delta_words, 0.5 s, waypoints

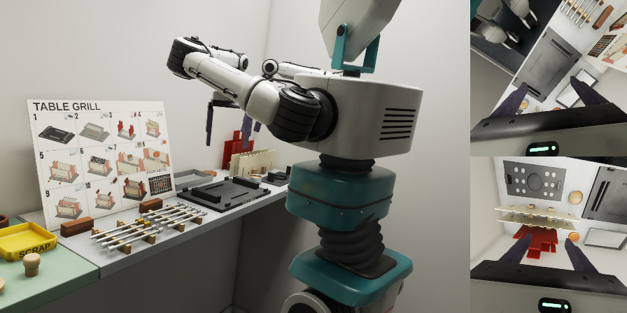R 88 205 1492, -18 98 12, -57 0 -82, 88. L -1 219 1192, 0 100 -1, -98 0 -18, 113. Base. Camera 397, 2 21 98, 99 -12 0

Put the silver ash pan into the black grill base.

R left 19 up 5 away 62 tipaway 2 tipleft 3 close 30 L left 41 down 51 away 28 cw 21 close 93 B500500500
